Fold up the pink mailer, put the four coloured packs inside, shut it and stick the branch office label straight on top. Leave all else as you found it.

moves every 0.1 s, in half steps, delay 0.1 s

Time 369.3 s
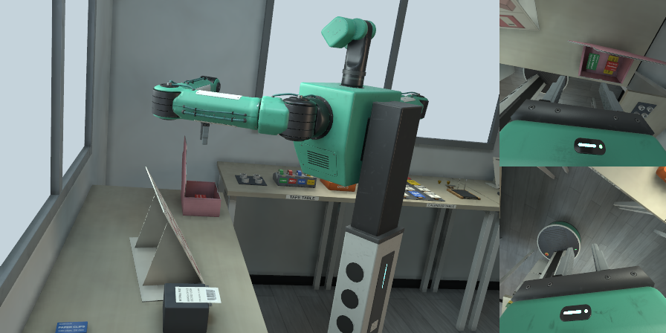C515 R590606775500600499568501573036e684556776 L461607713500600500482500598068e438557622

L474468400
L472474397498500500503e499490402
L472480395e505490395
L472486395
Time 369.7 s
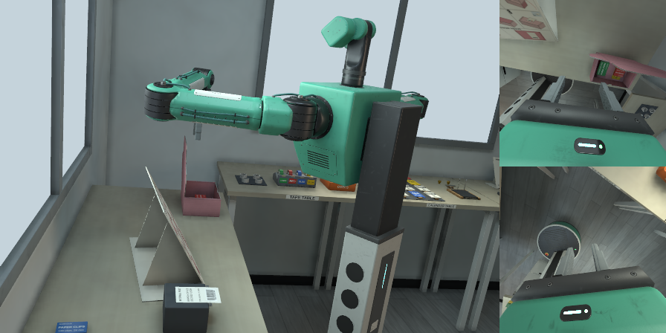C515 R590606775500600499568501573036e684554776 L454599690500600500481500598068e437554595

L473492393500498500500
L474494396
L474496396
L474498396
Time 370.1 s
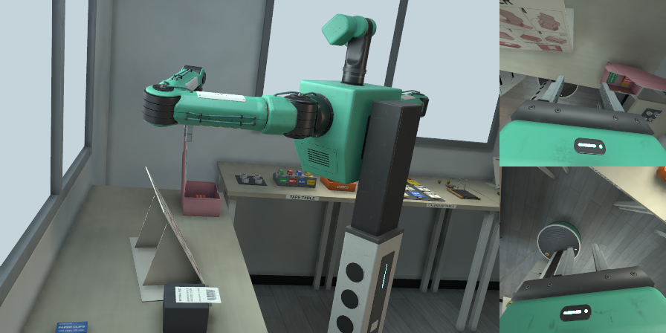C515 R590606774500600499568501573036e684554776 L449597670500600501480499598071e441555577

L473498393
L473498393498498500500
L474500396
L474500396
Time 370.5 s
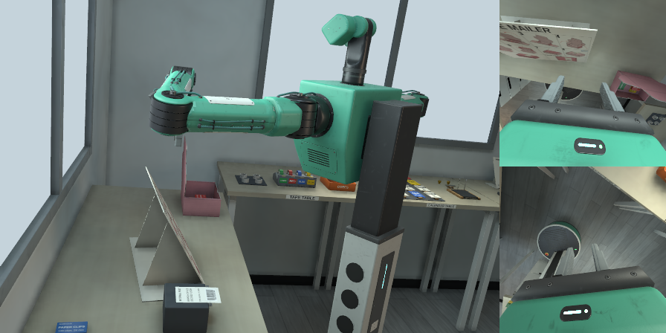C515 R590606774500600499568501573036e684554776 L443597644500600501480500598071e454555550

L474498396
L474498398
L474500396e567504433
L474502396500498502503e566506437
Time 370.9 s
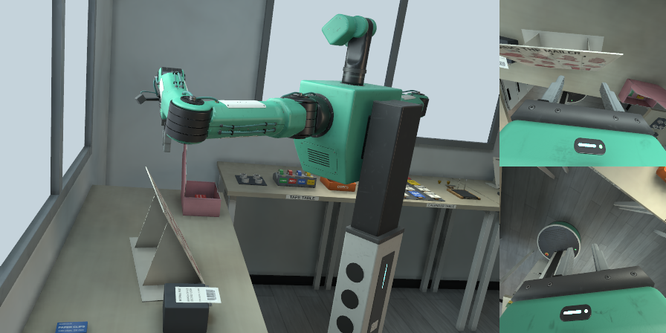C515 R590606774500600499568500573036e684555777 L437597622501600501480500598071e469555533

L474506396e565504445
L474510396e564502451
L476516398e562502459
L476520400e557500464
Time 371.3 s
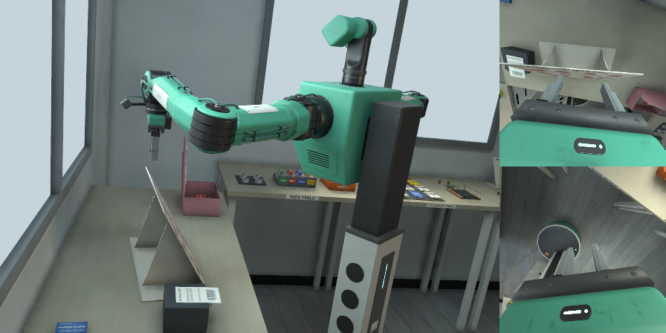C515 R590606774500600500568500573036e683555777 L432599602500600501479499598074e480556523

L476524400498498500500e554498469
L476528400e550498472
L475534402e545500478
L476538406
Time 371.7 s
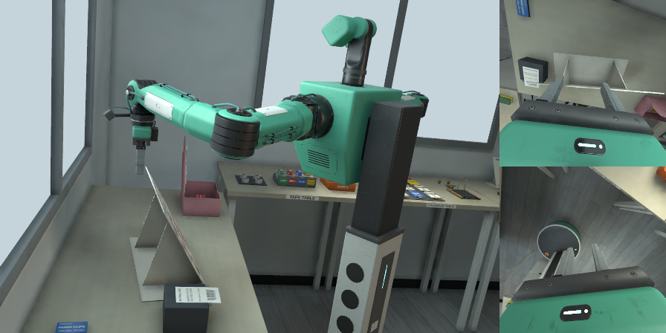C515 R590606774500600500568500573036e683554777 L425605578501600500478500598074e495556515

L478544407
L478548411
L478554411e520502491
L479556415500498502500e513508494
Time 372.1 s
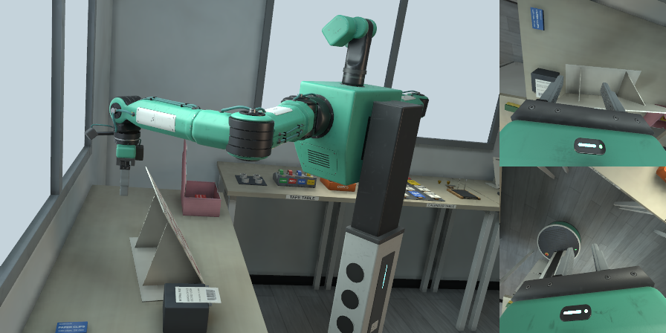C515 R590606774500600500568500573036e683555777 L421614560501600500478500598074e500555513

L480560419
L482564421
L481568423
L481570425
